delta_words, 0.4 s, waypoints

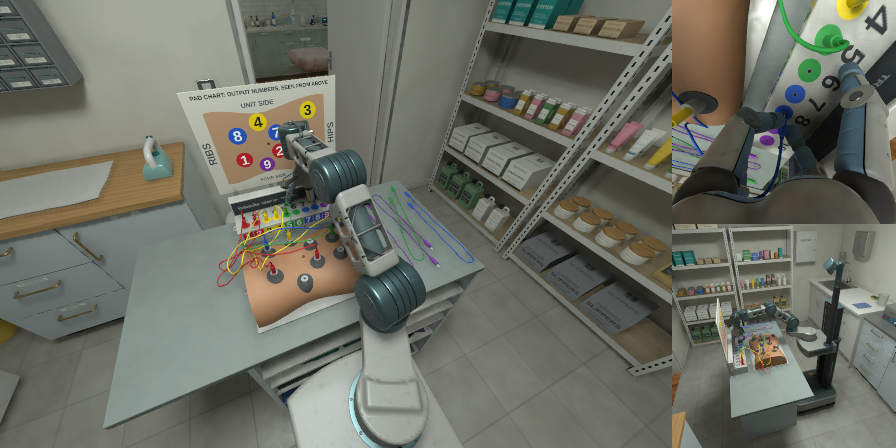R -84 578 703, 11 99 7, -8 -6 100, 5, tips 0 -11 157, 97 0 156, 0 13 158, -98 0 156. Base. Camera 1569, 0 71 70, 100 0 0

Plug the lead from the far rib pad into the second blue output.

R down 6 near 1 ccw 1 close 5t500510495i500500500m500484491r500500500 B500500500
